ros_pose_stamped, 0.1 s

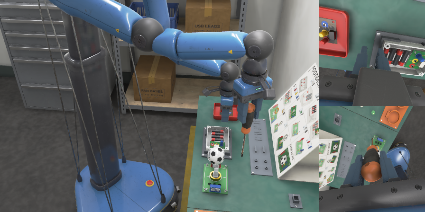R 714 -20 386, 0 0 -100, -36 -93 0, 33. L 449 272 67, 0 -1 -100, 57 -82 1, 21. Base. Camera 1123 -776 1045, -57 56 -60, 72 70 -3
right_pose: {position: {x: 0.7136, y: -0.0195, z: 0.3861}, orientation: {x: 0.983, y: -0.185, z: 0.002, w: 0.001}}
right_gripper: {position: 0.0332}
left_pose: {position: {x: 0.4490, y: 0.2720, z: 0.0668}, orientation: {x: 0.954, y: 0.301, z: -0.001, w: 0.004}}
left_gripper: {position: 0.0207}
base: {forward: 0.0000, left: 0.0000, turn_left: 0.000}

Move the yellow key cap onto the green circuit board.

right_pose: {position: {x: 0.7138, y: -0.0201, z: 0.3861}, orientation: {x: 0.983, y: -0.185, z: 0.002, w: 0.001}}
right_gripper: {position: 0.0000}
left_pose: {position: {x: 0.4233, y: 0.3141, z: 0.0644}, orientation: {x: 0.954, y: 0.301, z: 0.000, w: 0.001}}
